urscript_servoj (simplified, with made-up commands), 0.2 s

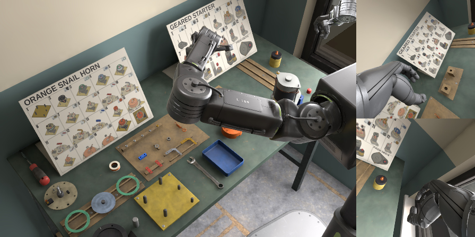R joints 111 69 -122 112 57 -57 69, 532 -340 188, 0 1 -100, 97 -24 0, 10, tips 14 24 91, 15 56 91, 6 36 63, -8 34 55, -18 33 50. L joints 124 61 -124 113 79 -51 42, 532 237 272, 0 0 -100, -97 26 0, 37, tips 13 -14 105, 20 -64 105, 6 -64 106, -8 -34 55, -18 -32 50. Torso joints 766. Base. Camera -352 811 1164, 59 -32 -74, -49 -87 -1
right: servoj([1.9344, 1.2090, -2.1366, 1.9491, 0.9939, -0.9932, 1.2001])
right: rq_move(224)
right: set_thumb([0.014, 0.024, 0.091])
right: set_index([0.015, 0.056, 0.091])
right: set_middle([0.006, 0.036, 0.063])
right: set_ring([-0.008, 0.034, 0.055])
right: set_little([-0.018, 0.033, 0.050])
left: servoj([2.1723, 1.0573, -2.1666, 1.9791, 1.3862, -0.8835, 0.7371])
left: rq_move(139)
left: set_thumb([0.013, -0.014, 0.105])
left: set_index([0.020, -0.064, 0.105])
left: set_middle([0.006, -0.064, 0.106])
left: set_ring([-0.008, -0.034, 0.055])
left: set_little([-0.018, -0.032, 0.050])
set_torso([0.766])
set_base([0.000, 0.000, 0.0000])

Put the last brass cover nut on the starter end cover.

right: servoj([1.7985, 1.1877, -2.1579, 1.8611, 0.8669, -0.8850, 1.2929])
right: rq_move(225)
right: set_thumb([0.014, 0.023, 0.091])
right: set_middle([0.006, 0.036, 0.062])
right: set_little([-0.018, 0.032, 0.049])
left: servoj([2.1719, 1.0568, -2.1668, 1.9783, 1.3866, -0.8836, 0.7365])
left: set_thumb([0.014, -0.015, 0.105])
left: set_little([-0.018, -0.032, 0.049])
set_base([0.000, 0.000, -0.0001])
